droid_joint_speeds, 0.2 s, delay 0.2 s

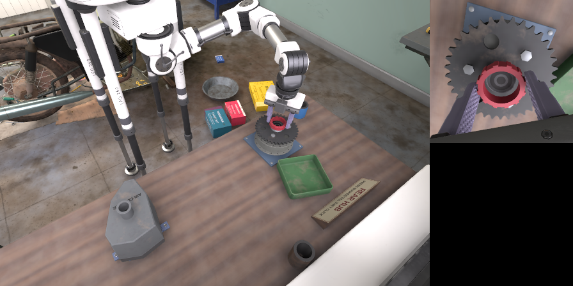R joints -74 105 83 106 74 92 -144, 689 161 117, 0 1 -100, 93 36 0, 56. Torso joints 531. Base. Camera 1015 -418 740, -49 43 -76, 66 75 0

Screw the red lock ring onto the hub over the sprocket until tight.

[-0.01, -0.04, 0.04, 0.03, 0.05, -0.05, 0.00, 0.59, 0.000, 0.000, 0.000, 0.00]
